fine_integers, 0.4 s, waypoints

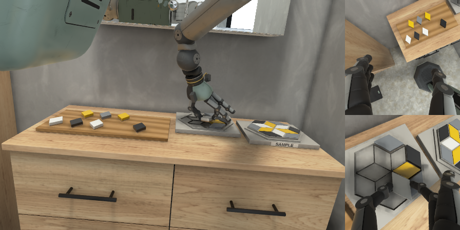R 651 -374 57, 24 -41 -88, -53 -82 23, 36, tips 0 -30 145, 23 91 138, 0 23 147, -23 88 139. L 425 264 333, 41 -13 -90, -51 -85 -11, 126, tips 0 76 145, 23 -74 147, 0 -74 147, -23 -74 147. Base. Camera -208 -209 315, 96 -4 -29, -2 -100 7
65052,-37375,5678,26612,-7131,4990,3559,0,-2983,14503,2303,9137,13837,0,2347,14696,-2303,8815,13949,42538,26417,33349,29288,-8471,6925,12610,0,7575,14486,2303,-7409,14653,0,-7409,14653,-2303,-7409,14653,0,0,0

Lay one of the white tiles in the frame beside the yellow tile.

65077,-37346,4458,26603,-7127,5004,2019,0,-2448,14402,2303,9398,13667,0,1590,14526,-2303,8778,13970,42540,26422,33346,29282,-8467,6925,12610,0,7576,14485,2303,-7410,14652,0,-7410,14652,-2303,-7410,14652,-5,-8,2
